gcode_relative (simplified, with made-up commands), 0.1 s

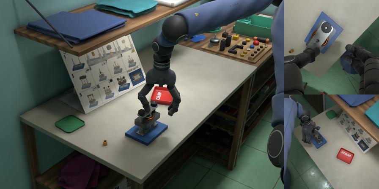R 452 -577 136, 0 0 -100, -100 6 0, 66, tips 0 -42 176, 15 46 178, -15 46 178. Base. Camera 592 630 904, -5 -86 -50, -100 4 3

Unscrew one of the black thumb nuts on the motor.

G91 G1 X4.8 Y-4.0 Z-0.2 A0.0 B0.0 C0.0 S74.3
M100 (thumb) 0.0 -1.2 -0.1
